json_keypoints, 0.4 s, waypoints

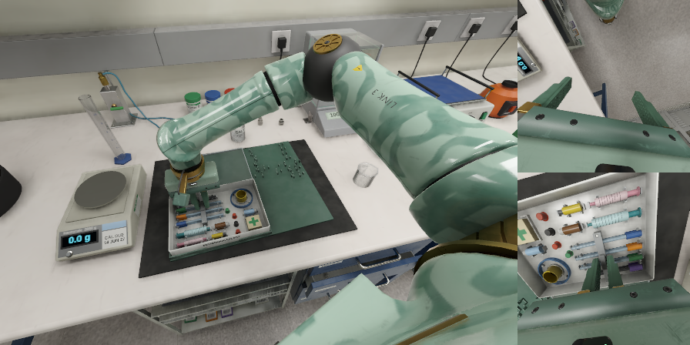R 501 -93 44, -1 -1 -100, 29 96 -1, 13. L 342 382 238, 0 -1 -100, -57 82 0, 110. Base. Camera 149 -43 509, 57 -37 -73, -54 -84 0
{"right": {"points": [501.7, -91.7, 164.1, 496.0, -108.5, 44.2, 505.8, -76.5, 44.0]}, "left": {"points": [342.2, 382.7, 357.7, 304.7, 435.4, 237.4, 379.1, 328.7, 237.9]}, "base": [0.0, 0.0, 0.000]}

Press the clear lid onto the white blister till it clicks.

{"right": {"points": [515.3, -100.5, 179.9, 512.9, -118.1, 60.0, 516.6, -84.8, 59.8]}, "left": {"points": [341.7, 382.7, 357.5, 304.3, 435.4, 237.3, 378.7, 328.7, 237.7]}, "base": [0.0, -0.1, -0.001]}
